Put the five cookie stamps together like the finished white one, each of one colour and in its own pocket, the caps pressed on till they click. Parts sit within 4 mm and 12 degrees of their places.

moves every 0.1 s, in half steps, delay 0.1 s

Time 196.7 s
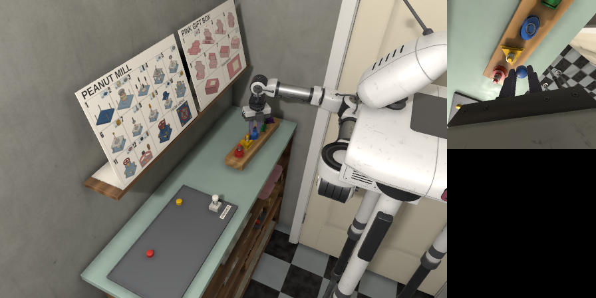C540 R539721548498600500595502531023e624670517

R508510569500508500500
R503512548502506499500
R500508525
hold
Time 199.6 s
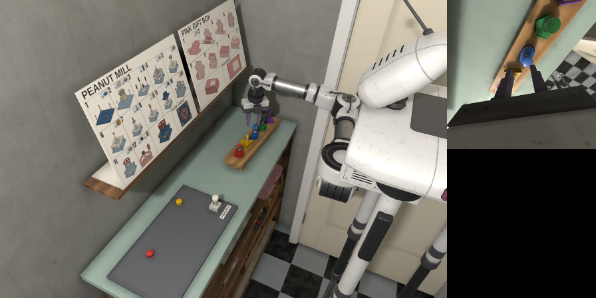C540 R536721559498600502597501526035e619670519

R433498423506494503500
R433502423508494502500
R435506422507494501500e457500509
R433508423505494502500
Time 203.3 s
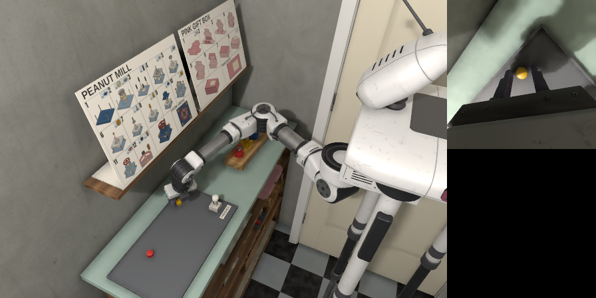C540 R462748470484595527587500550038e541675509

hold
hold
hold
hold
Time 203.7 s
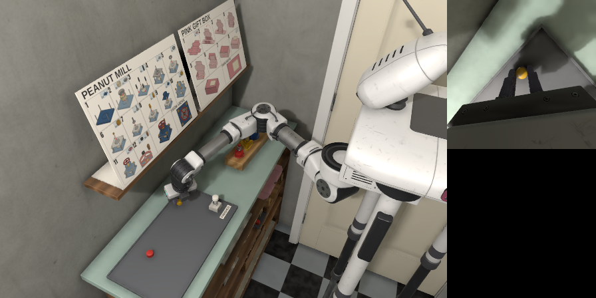C540 R462748470484595527587500550024e541675509

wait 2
R508482511
R521464527
R541456546
R556456561e575478537
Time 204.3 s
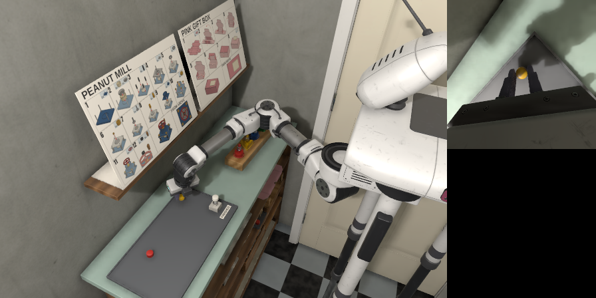C540 R465743474484595527587500550024e545673511

R562458569
R565462574
R566464576
R565466574
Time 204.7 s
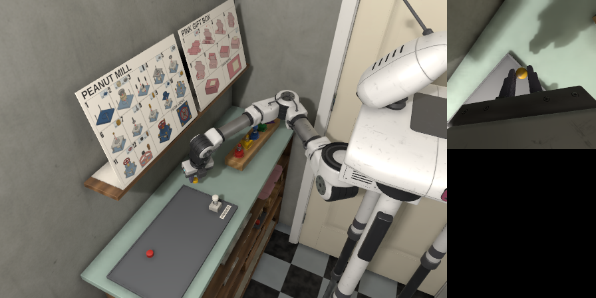C540 R478735489484595527587500550024e563668518

R565468574
R566470576
R567472577e597494507
R567472577e594498501
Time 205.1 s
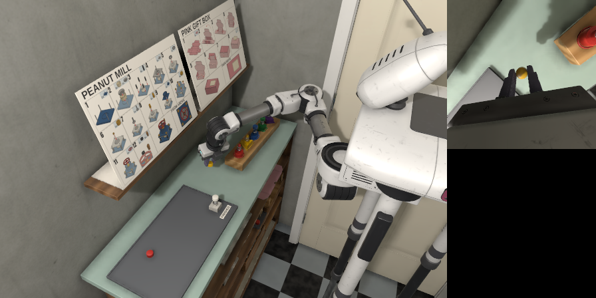C540 R493728506484595527586500550024e584663522

R569474577
R567476577
R567480577
R567482577
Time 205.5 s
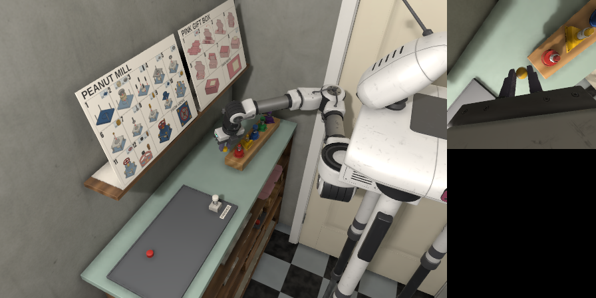C540 R507722523484595527586500550024e604663521

R570486578
R569490577
R564498572
R559506566
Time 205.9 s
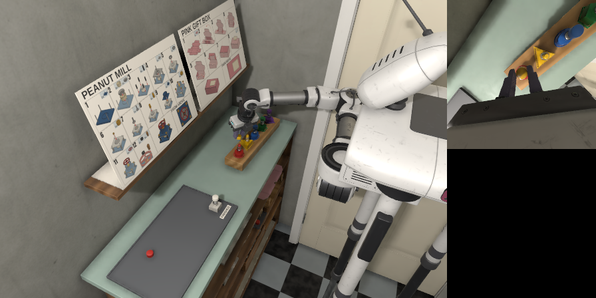C540 R522719539484595527586500550024e620663517

R545516553
R531518536
R516512516
R505506504
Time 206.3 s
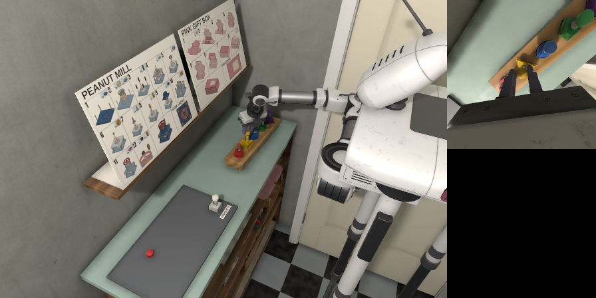C540 R531722549484595527587500550024e628666515

hold
hold
R500508500
R500514500
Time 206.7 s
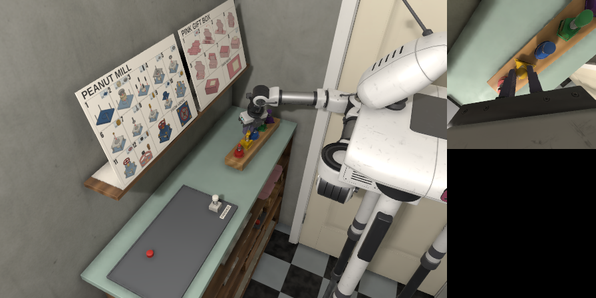C540 R531723549484595527587500550024e629667515

R500516500
R500512500
R499510498
R499508498
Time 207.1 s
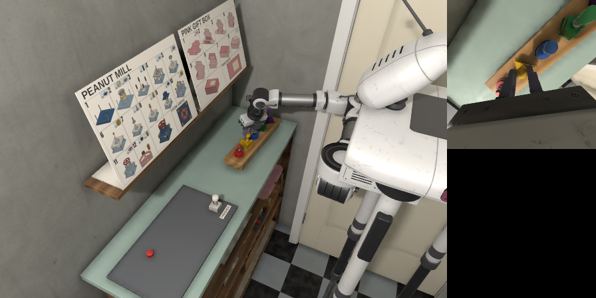C540 R531726550484595527587500550024e629668515

hold
R500502500
hold
hold
R501502502500500500511
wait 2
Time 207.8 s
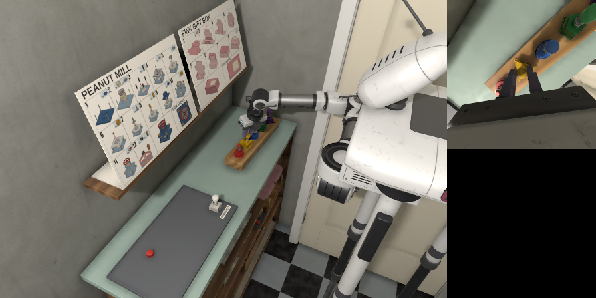C540 R531727549484595527587500550024e629668515

hold
R498488496500500500503e498500501
R494466489e494492501
R479460470e488480502
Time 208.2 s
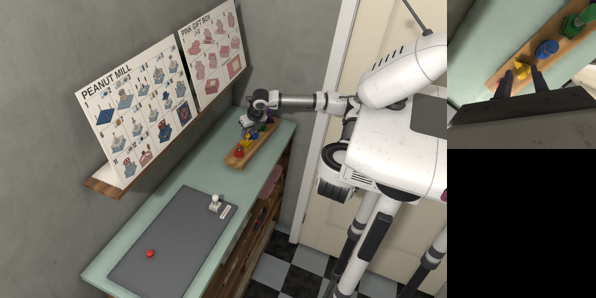C540 R531726549484595527587500550038e629669515

R461470441497500499500
R448484421
R443494412497500499500
R443500411497500499500
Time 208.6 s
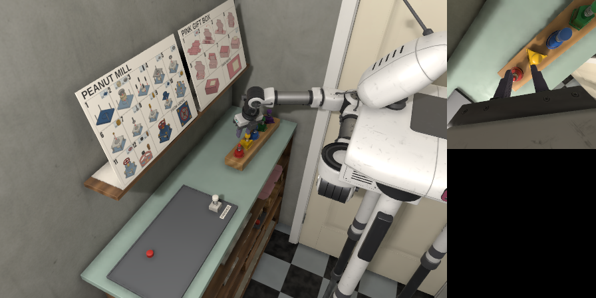C540 R523720538484595526587501550038e623664517

R443504411497500499500
R442506411496500497500
R443508412
R443508412497500499500
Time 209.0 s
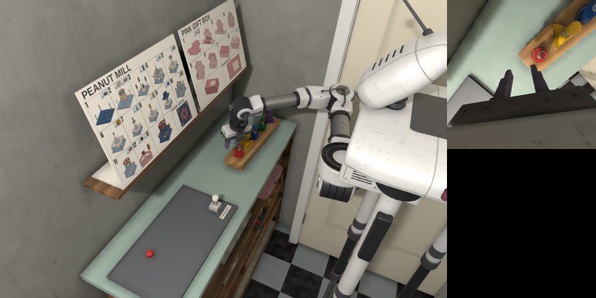C540 R511720519486596524587500550038e609661520

R443510412497498499500
R442510411497498499500
R442512413497500499500
R443512412496500497500
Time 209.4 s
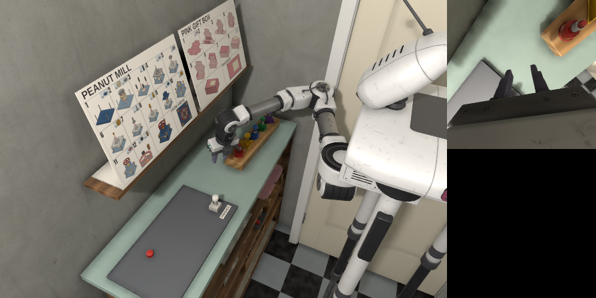C540 R499722499487596523586500550038e590659521

R443514412
R443514412496500500500e404512482
R443514412496500500500
R443514412
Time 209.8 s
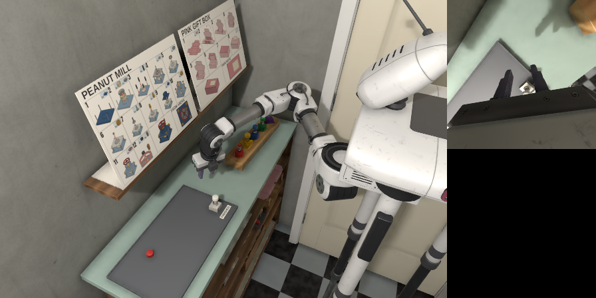C540 R487725480488597521586500550038e569659518

R443514412497500499500
R443516412
R443518412497498499500
R443518412497498499500
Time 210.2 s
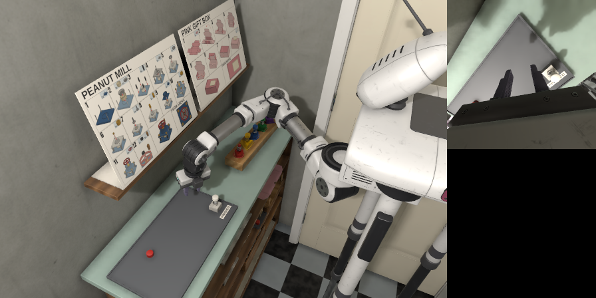C540 R474728461489598519587500550038e548661510

R444518414497500499500
R446518413496500500500
R446520413496500500500
R443520412497500499500
